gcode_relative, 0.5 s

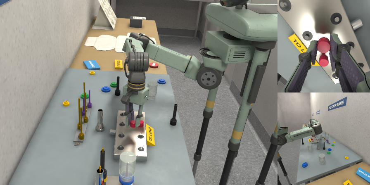R 625 190 83, -1 0 -100, 71 -70 0, 22. Base. Camera 883 1099 715, -25 -85 -47, -97 24 7

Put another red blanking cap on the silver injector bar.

G91 G1 X-6.5 Y87.0 Z-10.1 A-0.1 B0.1 C17.4 S0.0
